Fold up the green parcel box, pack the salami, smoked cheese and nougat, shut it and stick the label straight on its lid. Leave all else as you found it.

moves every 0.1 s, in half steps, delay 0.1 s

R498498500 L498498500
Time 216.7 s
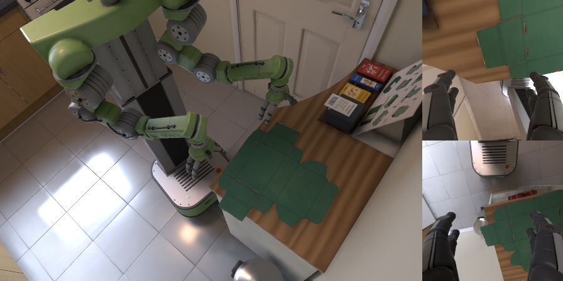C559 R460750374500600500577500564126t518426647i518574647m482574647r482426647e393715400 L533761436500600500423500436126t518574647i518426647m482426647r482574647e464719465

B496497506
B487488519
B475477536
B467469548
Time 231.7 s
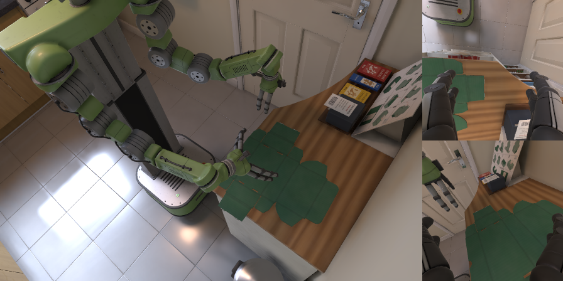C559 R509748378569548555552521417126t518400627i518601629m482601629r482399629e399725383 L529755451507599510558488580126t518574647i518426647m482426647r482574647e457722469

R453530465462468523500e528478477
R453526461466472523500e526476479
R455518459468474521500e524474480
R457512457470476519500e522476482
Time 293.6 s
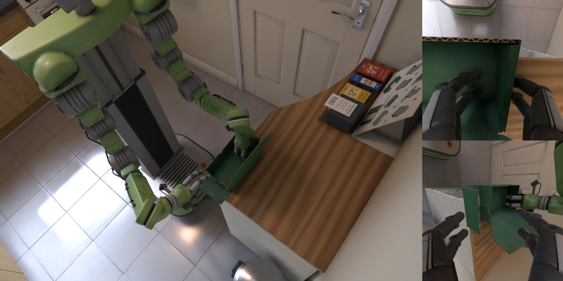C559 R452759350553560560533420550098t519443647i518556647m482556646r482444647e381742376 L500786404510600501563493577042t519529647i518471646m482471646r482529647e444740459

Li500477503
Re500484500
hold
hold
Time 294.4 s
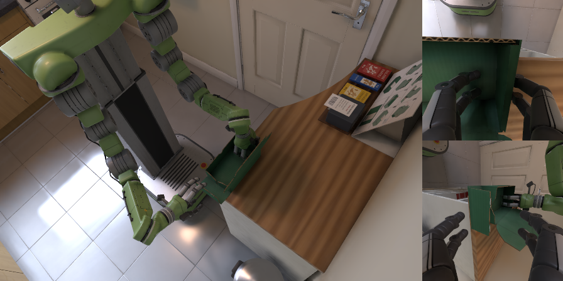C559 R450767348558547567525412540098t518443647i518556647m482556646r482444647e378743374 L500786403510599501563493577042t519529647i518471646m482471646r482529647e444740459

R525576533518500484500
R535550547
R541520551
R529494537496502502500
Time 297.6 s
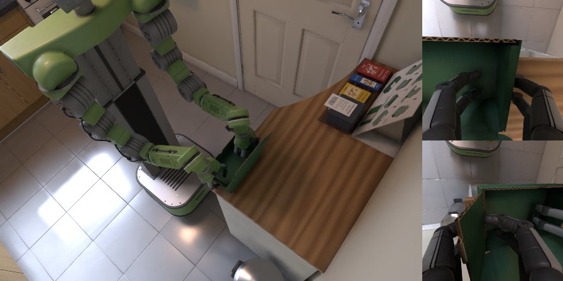C559 R469775370525595516558472577004t518473646i518493631m482512645r482471646e390744390 L500786404511599501563493578042t519529647i518471646m482471646r482529647e444740459

R494490498t500501499i500495495m500497499
R490460492500500498500t500501499i500489491m500498499r500501499 Li500475503
R484446490t500499499i500495494m500501499r500499499
R482434488t500498500i500500499m500503500r500498500
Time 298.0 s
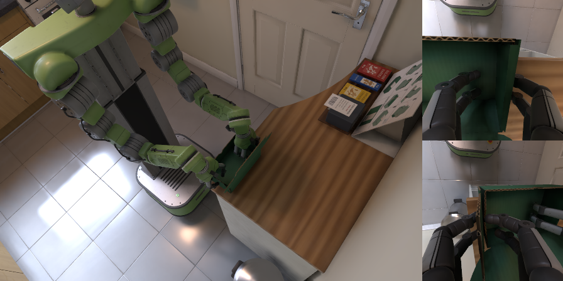C559 R467770369526595516558471576006t518472645i518495632m482511645r482471645e389744390 L500786404510600501563493578042t519529647i518471646m482471646r482529647e444740459

R478430482502500498500t500494501i500514507m500511501r500494501
R471438455512498490500t500491501i500528512m500518502r500492501
R459454431524496482500i500531512m500518502r500493501
R448482417526496481500t500497500i500525508m500513501
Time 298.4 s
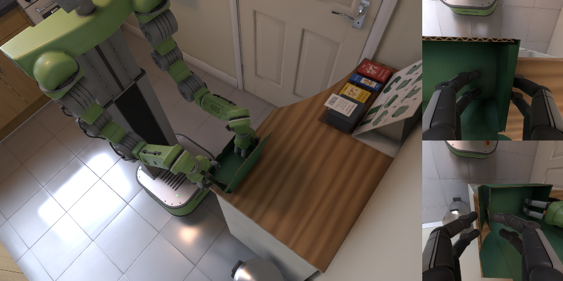C559 R462757363531593522555464575030t518465646i518511640m482523646r482465646e388737388 L500786404510600501563493578043t519529647i518470647m482471646r482529647e444740459

R442508415524498480500t500501500i500515504
R442528419522498482500t500503500i500509502m500503500r500501500
R443542427522496482500t500504500r500502500
R453564441520496484500i500503501r500504500
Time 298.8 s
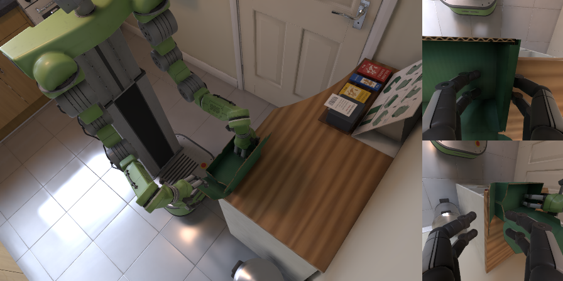C559 R450759346543582539547443568050t518465646i518531646m482532646r482463646e381735380 L500786404510599501563493577042t519529647i518471647m482471646r482529647e444740459

R465576455516498486500 Li500476502
R480554476510500492500
R494520492
hold
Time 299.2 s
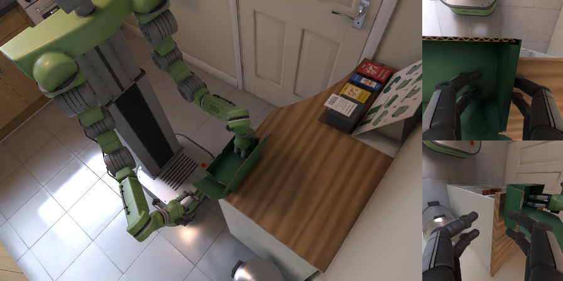C559 R444770338549573548541432561050t518467646i518533647m482532646r482466646e378739374 L500786403510600501563493577042t519529647i518471646m482471646r482529647e444740459

hold
hold
hold
R514528510i500498500m500499500r500501500
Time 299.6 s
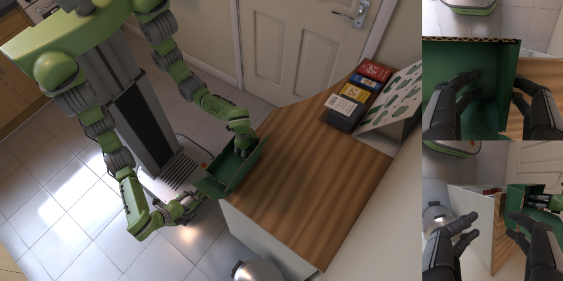C559 R444770338548573548541433562050t518467646i518533647m482532646r482466646e378739374 L500786403510599501563493577042t519529647i518471646m482471646r482529647e444740459

R528552525500500498500t500505500i500491499m500492499r500508499
R539540543t500502500i500498500m500499500r500502500
R545510555t500505499i500493499m500493499r500507499
R547484559498500502500t500499500i500503500m500503500r500498500 Li500475503
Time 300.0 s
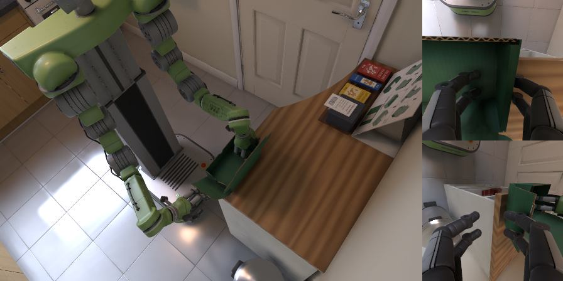C559 R450777345549573548540432562042t518470646i518528646m482529646r482470646e378743378 L500786403510599501563493577042t519529647i518471646m482471646r482529647e444740459

R545470557
R543472555498502502500m500505501r500497501
R539480549496502502500
R525490531498500502500
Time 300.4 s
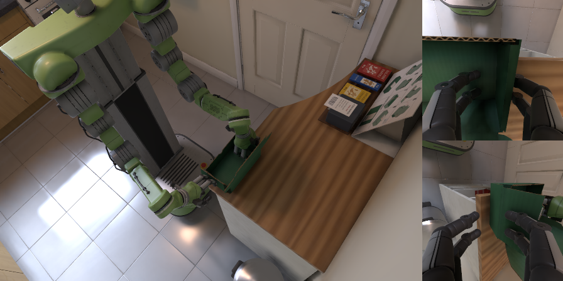C559 R459772356548575546542434563045t518469646i518530646m482531646r482469646e380744383 L500786403510599501563493577042t519529647i518471646m482471646r482529647e444740459

Rm500500501
Ri500502501m500499500
hold
R500500500
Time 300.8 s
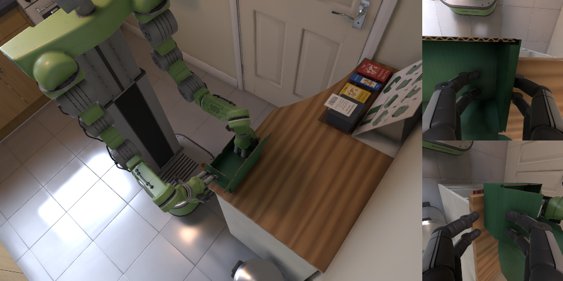C559 R461771359547575546542435563045t518469646i518530646m482531647r482469647e381744384 L500786403510599501563493577042t519529647i518471646m482471646r482529647e444740459

R504504508502500504500i500501500
R508508518504500508500m500501500
R515508526504500504500 Li500476503
R523508532
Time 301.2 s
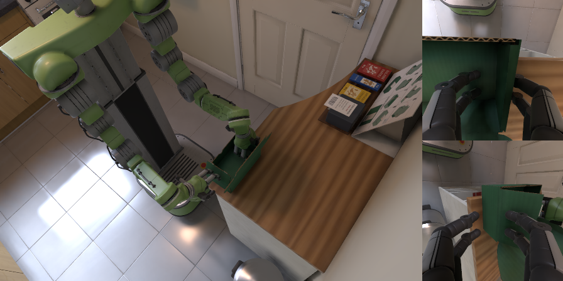C559 R462772361545576547544435562045t518469646i518530646m482531647r482469647e381743384 L500786403510599501563493577042t519529647i518471646m482471646r482529647e444740459

R527508535502500498500
R525508531500500500500i500503501
R518508522488502508500i500503501
R510508514474504515500
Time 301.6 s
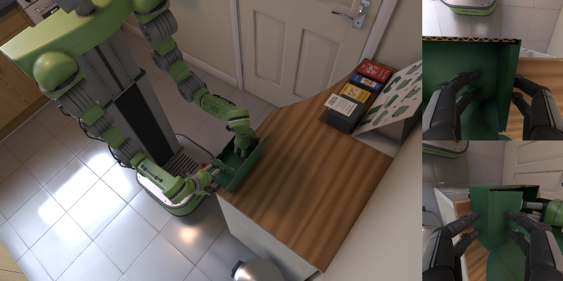C559 R468774368545576547544436562046t518469646i518531646m482531647r482469647e382744386 L500786403510599501563493577042t519529647i518471646m482471646r482529647e444740459

R508508510468504519500
R508510508468504521500
R508510508470504521500
R506512506472502521500
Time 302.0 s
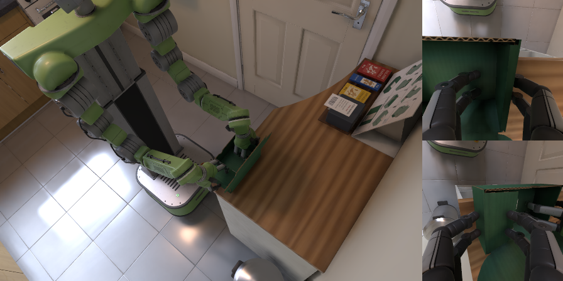C559 R469776370534590527554458573048t518469646i518533647m482531647r482469647e385744390 L500786403510599501563493577042t519529647i518471646m482471646r482529647e444740459

R504508504482502514500i500499500
hold
hold
Ri500498500
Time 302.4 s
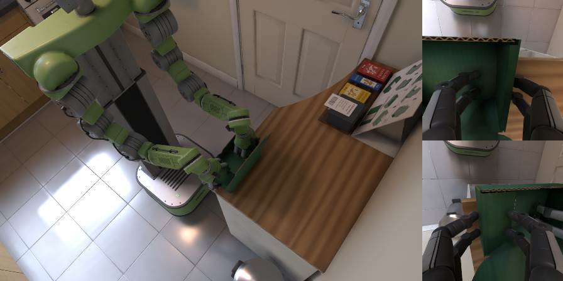C559 R469777370527595517558470576048t518469646i518533647m482531647r482469647e388743391 L500786403510600501563493577042t519529647i518471646m482471646r482529647e444740459

R498502498498500502500t500502500i500499500m500497500r500503500
R498508496494500506500t500504500m500495500r500505500
R498514496488500510500t500504500r500505500
R498518496486502512500t500504500m500495500r500505500
R498520496484502514500t500504500m500499500r500505500 Li500477503
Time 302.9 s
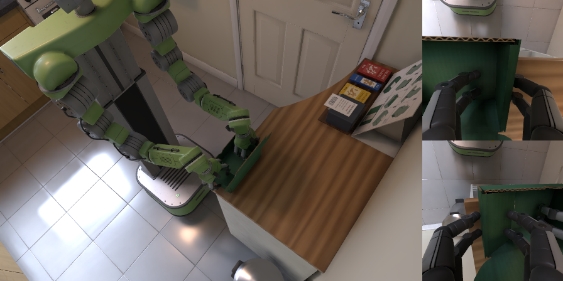C559 R469778370523597513559476577045t518472646i518533647m482528647r482472647e388743392 L500786403510599501563493578043t519529647i518471646m482471646r482529647e444740459

R498528494482502516500t500504500r500505500
R498532494482502520500t500504500r500505500
R500528498486502518500t500504500r500505500
R502516502490502514500t500504500m500499500r500505500
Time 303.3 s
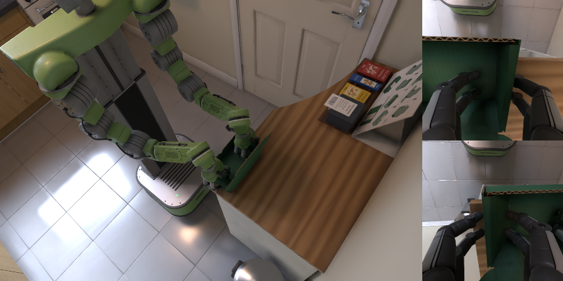C559 R468784368512599500562493578039t518477646i518532647m482528647r482478647e392743393 L500786404510599501563493578043t519529647i518471646m482471646r482529647e444740459

R502508502t500504500r500505500
Rt500504500r500501500
R500502498502500500500t500505499i500491498m500491498r500509497
R498502498504500498500t500516493i500474492m500474491r500525488
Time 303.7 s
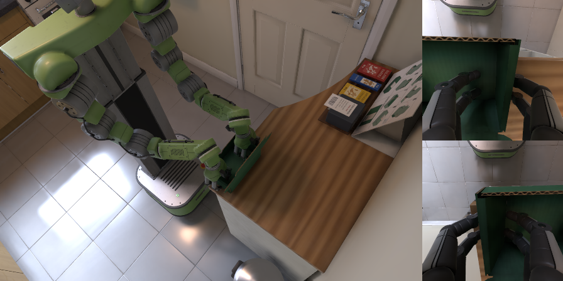C559 R468786369506600495563500578036t518480647i518532647m482528647r482480647e394742394 L500786403510599501563493577043t519529647i518471646m482471646r482529647e444740459

R498500498t500525487i500460483m500460481r500538478
R500498500504500496500t500526485i500465483m500462480r500539475
R500496500504500496500t500524487i500471486m500468483r500537477
R502492502504498494500t500522489i500481492m500477489r500535479
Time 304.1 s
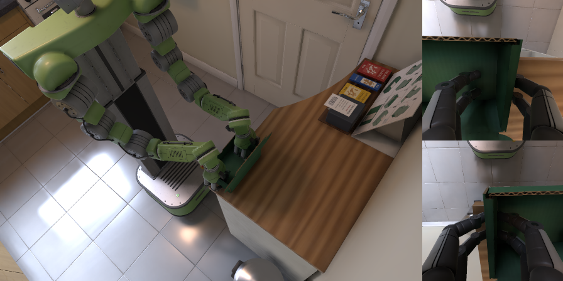C559 R467786367506600497563498578003t518490643i518509640m482509641r482490643e393742393 L500786403510600501563493577042t519529647i518472646m482471646r482529647e444740459

R502492500504498496500
R504492500506500496500i500480491m500476488
R504492500506500494500i500478489m500474486 Li500476503
R502494500
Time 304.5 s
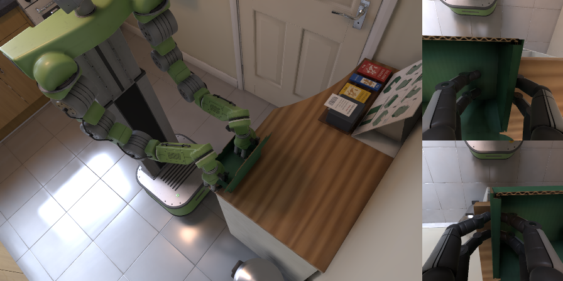C559 R467786367508600500563495578003t518492643i518511642m482511642r482492644e392742393 L500786403510600501563493577042t519529647i518471646m482471646r482529647e444740459

hold
R502494500
Li500476503
Li500476503
hold
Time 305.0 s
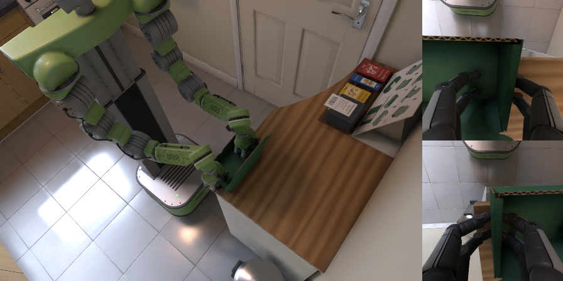C559 R467786367510600502562493578003t518492643i518512642m482512643r482493644e391743393 L500786403510600501563493578042t519529647i518471646m482471646r482529647e444740459

hold
R500498502496500504500t500510495i500488495m500485494r500518491
R502500502490500508500t500501500i500499500m500499500r500501500 L496518504
R502500502490500508500t500499500i500501500m500501500r500499500 L500508504
R500498502494500504500t500499499i500502500m500502500r500499499 L504500508
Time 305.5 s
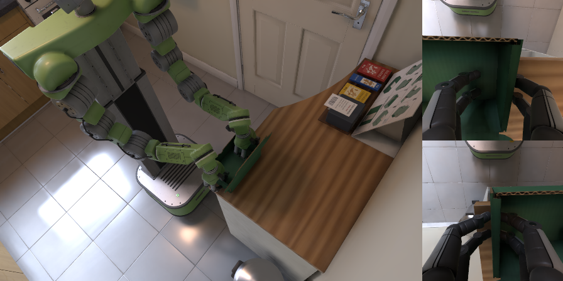C559 R467786367507600498563497578005t518491644i518512643m482512643r482492645e392742393 L500786403510600501563493578043t519529647i518471647m482471646r482529647e444740459

R500496500t500499499i500502500m500502500r500499499 L500498512492500494500
R498494500t500498499i500503500m500503500r500499499 L494496518482500490500i500484501
R498486500t500488502i500511502m500511502r500487501 L490496522478500486500i500492500
R496480502t500486503i500512503m500512503r500486502e506500498 L490492522478502486500i500501499e473514529
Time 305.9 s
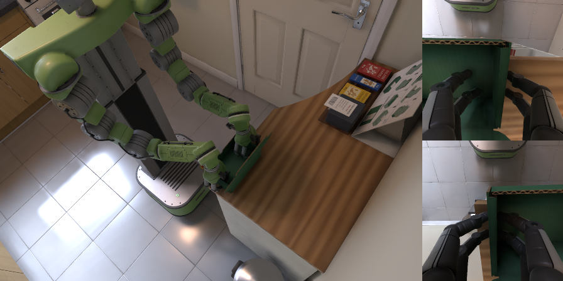C559 R467786367505600496563500578010t518489644i518515643m482515643r482489644e393742394 L501785405513599495563496578061t519529647i518452650m482471646r482529647e441742463

R496484502 L494492514486502492500i500516498
Rm500504501 L496496506494500496500i500519497
Ri500501501 Li500517498
Rt500499500r500498500
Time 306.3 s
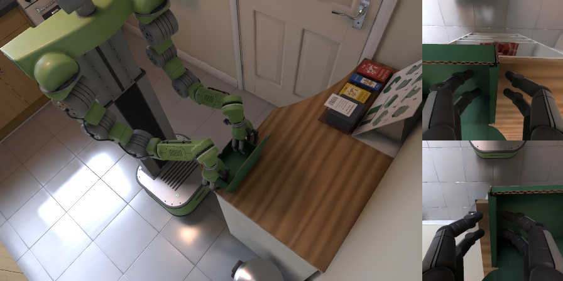C559 R467783367506600495563500578035t518475646i518526646m482526646r482476646e394742393 L500784408519597484563500578052t519529647i518462648m482471646r482529647e435745470

R500498500500500502500t500496500i500502500m500503500r500496500
R510486506498502510500i500503500
R520470510496502516500
R518448510496500512500
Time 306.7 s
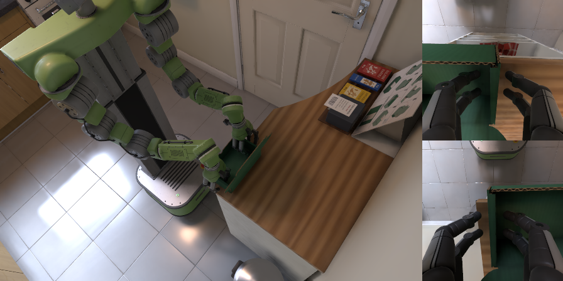C559 R468782367502600495563502578039t518472646i518527646m482527646r482473646e396740393 L500784408519597485563500578043t519529647i518471647m482471646r482529647e435745470

R510436508
R510450516e516456502 Le502502498
R516480524e516468506
R512504518e512490504
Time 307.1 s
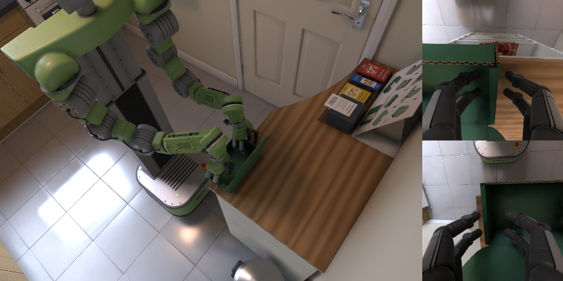C559 R471771369497600493563507578042t518471646i518529646m482528646r482472646e402731393 L500784408519597485563500578043t519529647i518471647m482471646r482529647e435745470

R506518508e506506502
R500520502
R496522500
R496522500r500500501
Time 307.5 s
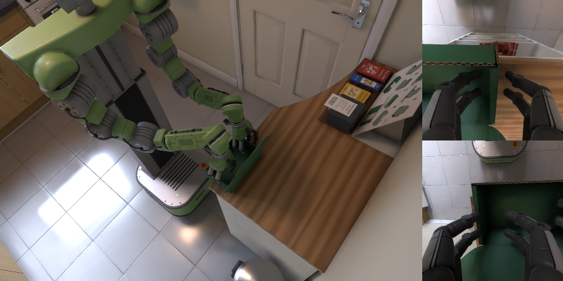C559 R474772372497600492563508577042t518471646i518529646m482528646r482471645e403730394 L500784408519597485563500578043t519529647i518471647m482471646r482529647e435745470

R496518500r500500502
R496504500r500499503
R496490498t500502500i500497500m500497500r500501502
R494488498t500506499i500491499m500491499r500507500
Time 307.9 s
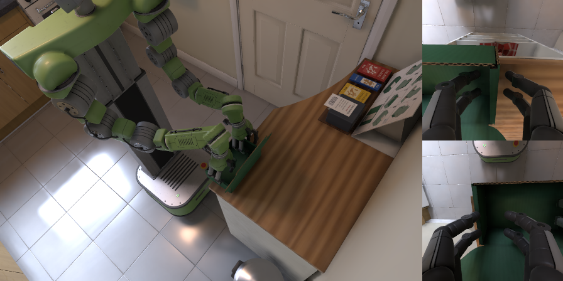C559 R473772372497600492563508577042t518471646i518529646m482528646r482471645e403730394 L500784408519597485563500578043t519529647i518471647m482471646r482529647e436745469

Rt500499500i500500501m500501500r500500501
Rt500498500r500499500
Ri500505501
Rm500503501
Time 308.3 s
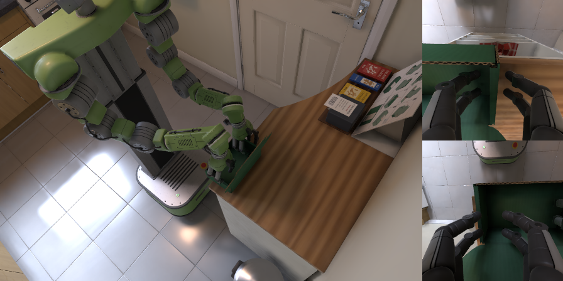C559 R473771371497600493563507578038t518472646i518526647m482526646r482473647e403729394 L500784408519597485563500578043t519529647i518471647m482471646r482529647e435745470

Rr500499500
R498498500
R498496502
hold
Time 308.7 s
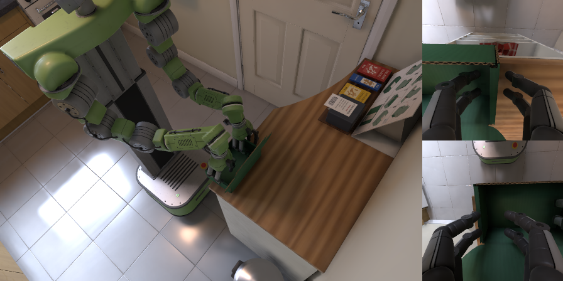C559 R473771371497600493563507578042t518471646i518529647m482529647r482471647e403729394 L500784408519597485563500578043t519529647i518471647m482471646r482529647e435745470

hold
hold
hold
R478482488500500482500 L500500500t500495500i500506500m500505500r500495500
R454466475499498466500
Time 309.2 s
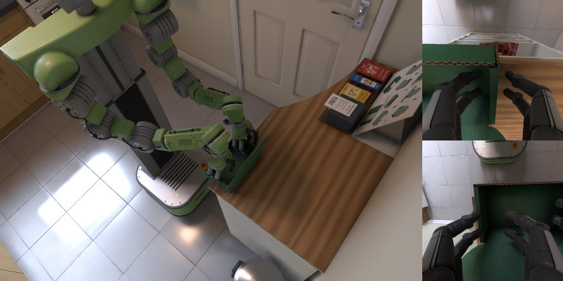C559 R473770372497600493563507578042t518471646i518529647m482529647r482471647e403729394 L500784408519597485563500578043t519529647i518471647m482471646r482529647e435745470

R425460473495498466500 L498498502t500495500i500506500r500495500
R402462474492500476500 Lt500495500i500506500m500505500r500495500
R392470476490502488500 Lt500495500i500506500m500505500r500495500
R392476478490502496500 L500500500t500495500i500506500r500495500
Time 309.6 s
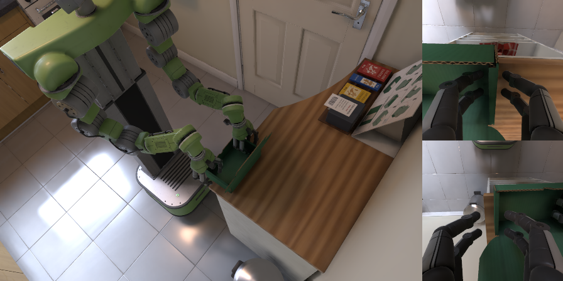C559 R460763366519598490562496578042t518471646i518529647m482529647r482471647e383737396 L500784408519597485563500578030t519523647i518477647m482476646r482524646e436745470

R397482470490502500500e423496527 Lt500495500i500506500m500505500r500495500e502502498
R399486458490502502500 Lt500495500i500506500m500505500r500495500
R411490438490502504500 Lt500495500i500506500m500505500r500495500
R421496422490504506500 Lt500495500i500506500m500505500r500495500
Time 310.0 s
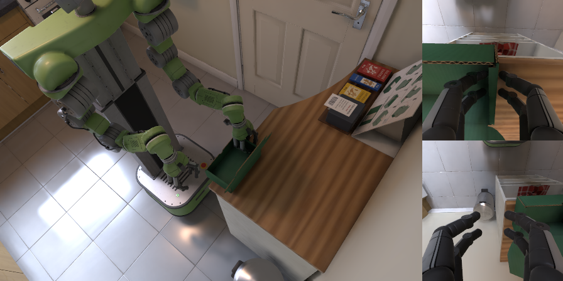C559 R438758359522596483563499578042t518471646i518529647m482529647r482471647e366738402 L500784408519597485563500578017t519517647i518484647m482482646r482518647e436746469

R430500413490504506500 Lt500495500i500506500m500505500r500495500
R434500409490504504500 Lt500495500i500506499m500505500r500495500
R434500409490504504500 L510498506t500499500i500502499m500505500r500495500
R434500409490506504500e514514476 L524498512500502500500i500501499m500505500r500500499
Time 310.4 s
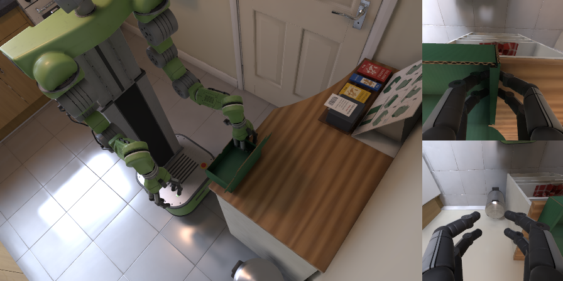C559 R423758341520595477565505576042t518471646i518529647m482529647r482471647e364739402 L500784408519597485563500578007t519512647i518489648m482487647r482513647e436746469

R434500409490506506500e515518468 L550500525500506500500t500496498i500507497m500504498r500496498e522492494
R436500409490504506500 L571500535500510500500t500488495i500516493m500513494r500487494
R436498407490504504500 L581500542500512500500t500482492i500523489m500521489r500478490
R438500415490504504500 L581500542500512500500t500481491i500526487m500523488r500475488
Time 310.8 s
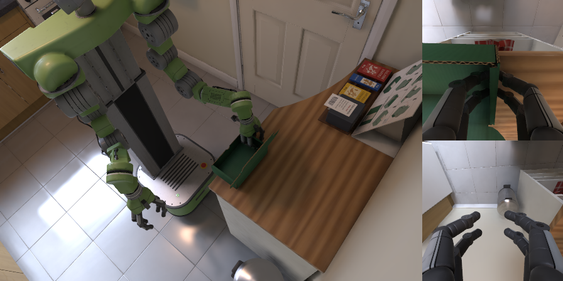C559 R409758322517594470567512574042t518471646i518529647m482529647r482471647e367742396 L510784412518597484566500575005t519511647i518490647m482490646r482512646e440744468

R459500447 L581498540500510498500i500526486r500477488
R482500480496502502500 L583498542500510498500m500523488
L581498542500510498500r500478489
L581498542500510498500
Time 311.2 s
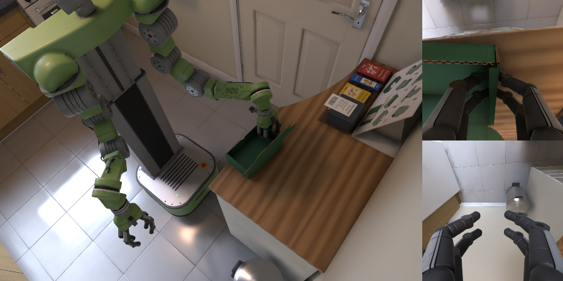C559 R401758309515593466568515572042t518471646i518529647m482529647r482471647e367743390 L528784421516597482572501569003t519510646i518490647m482490646r482510646e451742467

L581498542500510498500
L581498540500512498500
L583498540500512498500
L575498537500510498500
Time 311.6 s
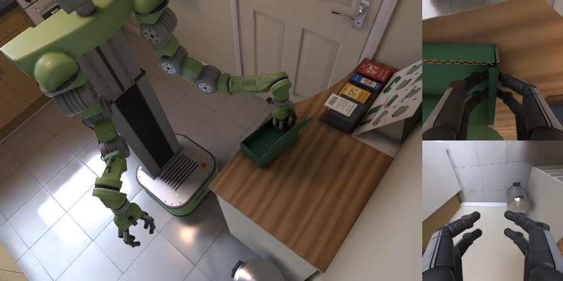C559 R401758310514593466568516572042t518471646i518529647m482529647r482471647e367743390 L546784429515597481578501563003t519510646i518490647m482490646r482510646e465737466

L548498525
hold
hold
hold
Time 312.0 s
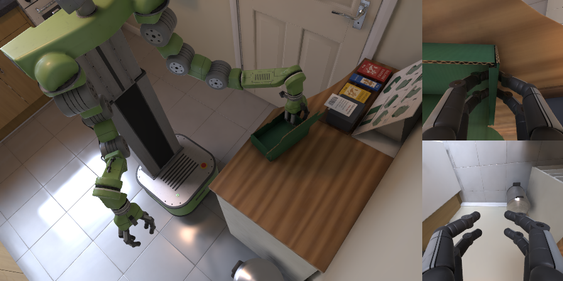C559 R401758310514593466568516572042t518471646i518529647m482529647r482471647e367743390 L557784434514597480581501559003t519510646i518490647m482490646r482510646e474732467

hold
L498496500502500502500t500487494i500520491m500518491r500483492
Lt500496499i500507498m500506498r500494498
L498496500t500501500i500499500m500499500r500501500
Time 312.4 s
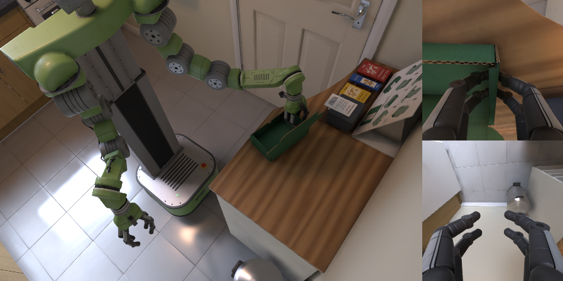C559 R401758309514593466568516572042t518471646i518529647m482529647r482471647e368743390 L556784434514597481581500559003t519510646i518490647m482490646r482510646e474732467

L496498502498500498500t500501500i500499500m500499500r500501500
L498494502t500502499i500498499m500498499r500502499
L498488500t500502499i500498499m500498499
L498462500t500505500i500494500m500495500r500505500
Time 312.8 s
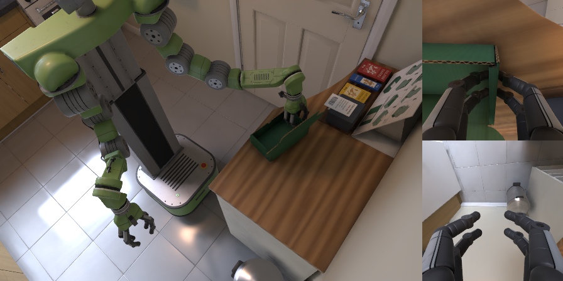C559 R401758309514593466568516572042t518471646i518529647m482529647r482471647e367743390 L556784434514597480581500559008t519512647i518488647m482488646r482512646e473732467

L498436502t500510500i500489500m500489501r500511501
L490412506494496504500t500515500i500485500m500485501r500516501
L478404510486488508500t500517500i500482500m500482501r500519501
R498498502 L458426517484472510500t500518500i500481500m500481500r500520500
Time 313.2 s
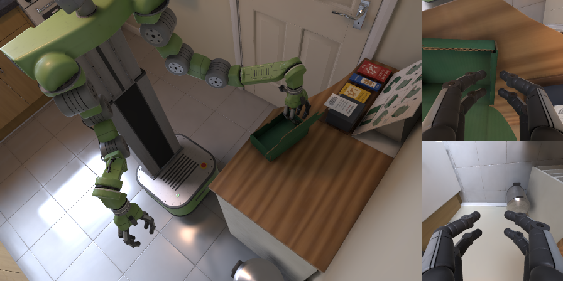C559 R401758309514593466568516572042t518471646i518529647m482529647r482471647e368743390 L555772435514597479580502560027t519522647i518479647m482479647r482521647e474729467

L438458521486456510500t500518500i500481500m500480500r500520500
L428478525490448510500t500519500i500481500m500480500r500520500
L426486525490446510500t500518500i500481500m500480500r500519500
L428490523490444510500t500518500i500481500m500481500r500519500
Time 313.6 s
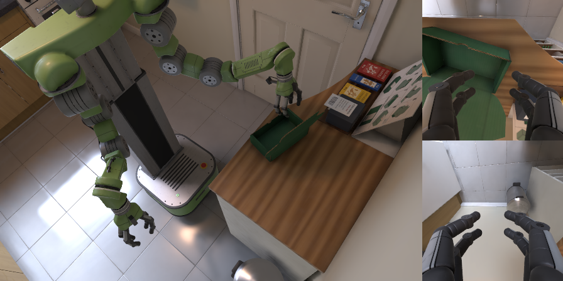C559 R401758310514593466568516572042t518471646i518529647m482529647r482471647e368743390 L544761438516595473560513579071t519544647i518457647m482456647r482544647e465732471

L428490523492446510500t500515500i500481499m500481499r500519499
L428490525492446510500t500518500i500481499m500481499r500519499
L428490525492446510500t500515498i500481496m500481496r500519496
L426490525492446510500t500515496i500485496m500486496r500513496
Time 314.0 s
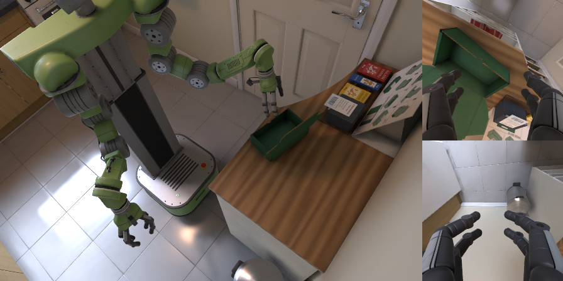C559 R401758310514593466568516572042t518471646i518529647m482529647r482471647e368743390 L529758443521594474524521595116t519566647i518434647m482433647r482568647e451738474

L426490525490446510500
L428492525490446510500t500506497r500503498
L432492523492450510500m500499499
L458494513496468508500
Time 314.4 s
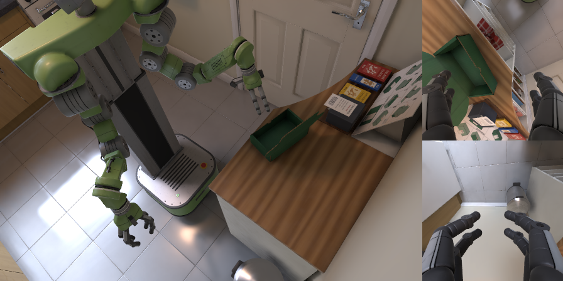C559 R401758310514593466568516572042t518471646i518529647m482529647r482471647e368743390 L514756449526594476484528594126t519580643i518420643m482419643r482580643e436741478

L484498506
hold
hold
hold
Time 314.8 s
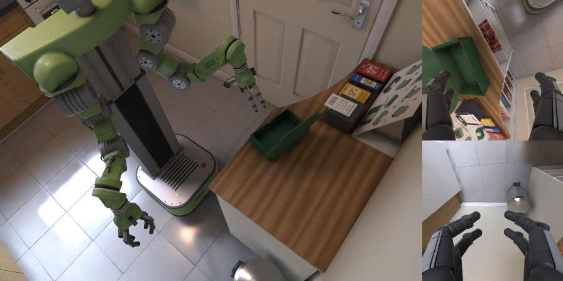C559 R401758309514593466568516572042t518471646i518529647m482529647r482471647e368743390 L509755450526594478470530591126t519581642i518419643m482419643r482581643e432741478

hold
L496500504
hold
hold
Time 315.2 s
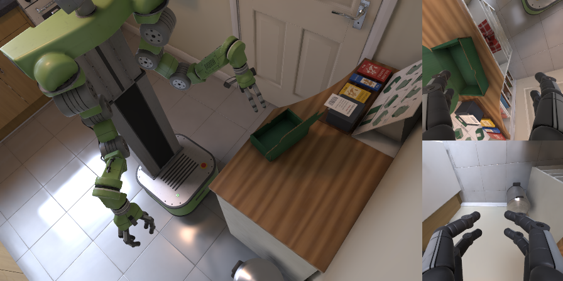C559 R401758310514593466568516572042t518471646i518529647m482529647r482471647e368743390 L509755450526594478470529591126t519581642i518419643m482419643r482581643e432741479

hold
B501502500
B502508500
B505516500
B507525500
